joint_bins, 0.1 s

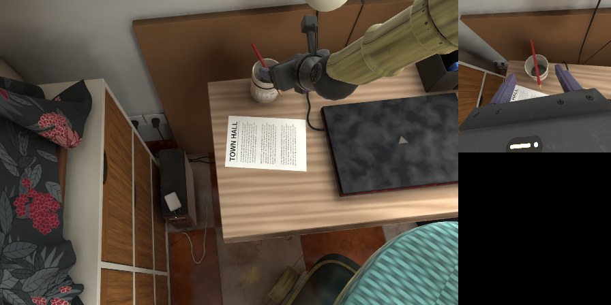R joints -59 48 14 111 29 -25 150, 297 562 195, 32 60 -74, 88 -47 0, 80. Torso joints 736. Camera -125 360 841, 27 24 -93, 63 -78 -2

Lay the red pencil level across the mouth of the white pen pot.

done
